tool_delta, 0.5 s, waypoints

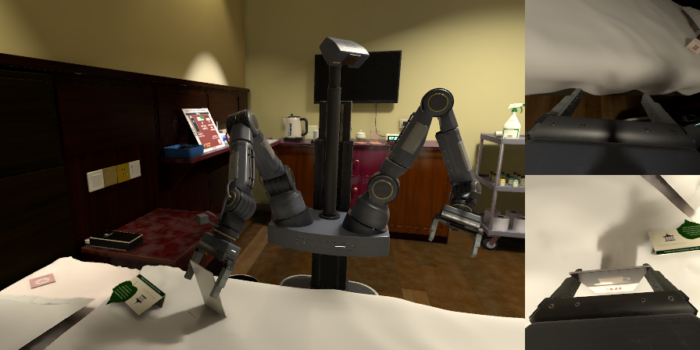R -159 442 751, -43 81 -40, -69 0 73, 110. L 587 427 940, -49 63 -60, -87 -26 43, 110. Base. Camera 559, 0 21 98, 100 1 0

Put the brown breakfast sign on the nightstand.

R500500500500500500490 L500500500500500500500 B500500500
